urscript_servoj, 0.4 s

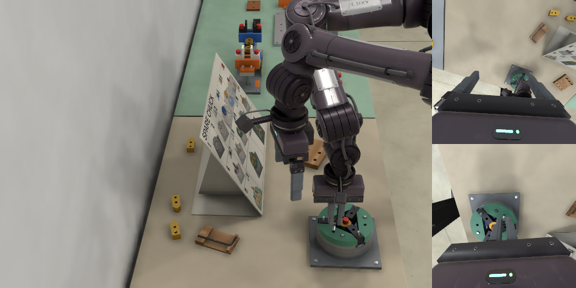R joints 86 14 -113 105 -68 -10 -79, 360 -16 119, 0 0 -100, 98 -21 0, 8. L joints 123 19 -116 92 -75 31 159, 506 82 368, 0 0 -100, 0 -100 0, 110. Torso joints 891. Base. Camera 757 979 1161, -10 -79 -61, -98 16 -5
servoj([1.4966, 0.2492, -1.9677, 1.8309, -1.1843, -0.1817, -1.3720]) # right
rq_move(236) # right
servoj([2.1535, 0.3353, -2.0196, 1.6018, -1.3176, 0.5361, 2.7811]) # left
rq_move(0) # left
set_torso([0.891])
set_base([0.000, 0.000, 0.0000])

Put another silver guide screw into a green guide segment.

servoj([1.4812, 0.2428, -1.9788, 1.8023, -1.1726, -0.1794, -1.3934]) # right
rq_move(254) # right
set_base([0.000, 0.000, 0.0002])
